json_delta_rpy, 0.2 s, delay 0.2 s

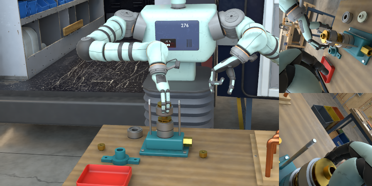R 503 -1 163, 1 -1 -100, 96 27 1, 53, tips 13 7 105, 18 73 106, 3 72 105. L 533 191 237, 42 -3 -91, 8 100 0, 26, tips 13 -13 104, 13 -65 105, 5 -37 62. Base. Camera 1831 192 673, -93 -19 -32, -19 98 -4

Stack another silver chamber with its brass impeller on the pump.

{"right": {"position": {"x": 0.2, "y": 0.4, "z": -13.0}, "grip": 0.48}}
